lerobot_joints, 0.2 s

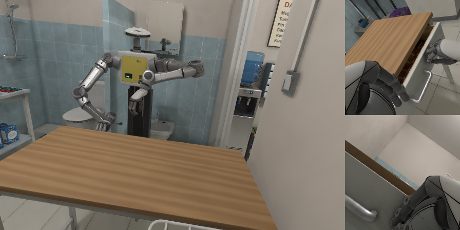R joints 40 29 -87 83 -52 -70 120, 653 -38 742, 77 7 -64, 64 6 77, 0, tips 17 44 135, 25 55 135, 6 50 133, -11 55 131. L joints 76 68 -87 131 55 -55 59, 558 162 918, -11 7 -99, -84 52 13, 34, tips 14 -25 134, 25 -76 135, 7 -76 135, -11 -77 131. Torso joints 685. Base. Camera 1664 483 1322, -94 -7 -34, -11 99 10
{"right_j1.pos": 39.8, "right_j2.pos": 28.8, "right_j3.pos": -87.2, "right_j4.pos": 83.1, "right_j5.pos": -51.8, "right_j6.pos": -70.4, "right_j7.pos": 119.7, "right_grip.pos": 0, "right_thumb_x.pos": 17.4, "right_thumb_y.pos": 44.0, "right_thumb_z.pos": 134.7, "right_index_x.pos": 25.3, "right_index_y.pos": 54.8, "right_index_z.pos": 135.0, "right_middle_x.pos": 6.0, "right_middle_y.pos": 50.2, "right_middle_z.pos": 133.0, "right_ring_x.pos": -11.2, "right_ring_y.pos": 54.9, "right_ring_z.pos": 131.5, "left_j1.pos": 75.6, "left_j2.pos": 68.1, "left_j3.pos": -86.6, "left_j4.pos": 131.1, "left_j5.pos": 54.9, "left_j6.pos": -55.3, "left_j7.pos": 59.2, "left_grip.pos": 33, "left_thumb_x.pos": 14.4, "left_thumb_y.pos": -25.4, "left_thumb_z.pos": 134.2, "left_index_x.pos": 24.8, "left_index_y.pos": -75.8, "left_index_z.pos": 135.4, "left_middle_x.pos": 6.7, "left_middle_y.pos": -76.3, "left_middle_z.pos": 135.2, "left_ring_x.pos": -11.3, "left_ring_y.pos": -76.6, "left_ring_z.pos": 131.3, "t1.pos": 685.4, "forward.pos": 0.0, "left.pos": 0.0, "turn_left.pos": 0.0}

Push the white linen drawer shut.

{"right_j1.pos": 42.8, "right_j2.pos": 27.5, "right_j3.pos": -86.6, "right_j4.pos": 76.8, "right_j5.pos": -50.2, "right_j6.pos": -65.9, "right_j7.pos": 122.6, "right_grip.pos": 0, "right_thumb_x.pos": 17.9, "right_thumb_y.pos": 48.2, "right_thumb_z.pos": 133.5, "right_index_x.pos": 24.4, "right_index_y.pos": 53.5, "right_index_z.pos": 134.8, "right_middle_x.pos": 6.4, "right_middle_y.pos": 53.5, "right_middle_z.pos": 134.7, "right_ring_x.pos": -11.2, "right_ring_y.pos": 56.1, "right_ring_z.pos": 131.7, "left_j1.pos": 75.6, "left_j2.pos": 68.0, "left_j3.pos": -86.6, "left_j4.pos": 131.0, "left_j5.pos": 55.0, "left_j6.pos": -55.2, "left_j7.pos": 59.2, "left_grip.pos": 33, "left_thumb_x.pos": 14.2, "left_thumb_y.pos": -25.2, "left_thumb_z.pos": 134.2, "left_index_x.pos": 24.8, "left_index_y.pos": -76.1, "left_index_z.pos": 135.4, "left_middle_x.pos": 6.7, "left_middle_y.pos": -76.4, "left_middle_z.pos": 135.2, "left_ring_x.pos": -11.2, "left_ring_y.pos": -76.3, "left_ring_z.pos": 131.3, "t1.pos": 685.2, "forward.pos": 0.0, "left.pos": 0.0, "turn_left.pos": 0.0}
